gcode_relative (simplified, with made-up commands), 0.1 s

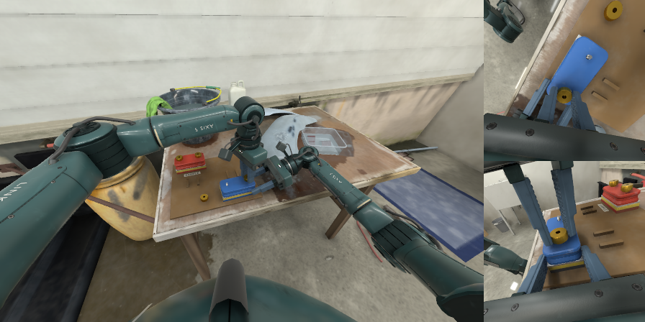R 477 -57 30, -23 92 -33, 97 25 1, 55. L 474 -42 72, -1 -1 -100, 84 54 -1, 23. Base. Camera 114 -5 435, 77 -4 -64, -5 -100 0

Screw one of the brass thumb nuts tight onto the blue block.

T1 G91 G1 X0.0 Y0.0 Z0.0 A0.0 B0.0 C0.0 S40.0
T2 G91 G1 X0.0 Y0.0 Z0.0 A0.0 B0.0 C0.0 S34.4
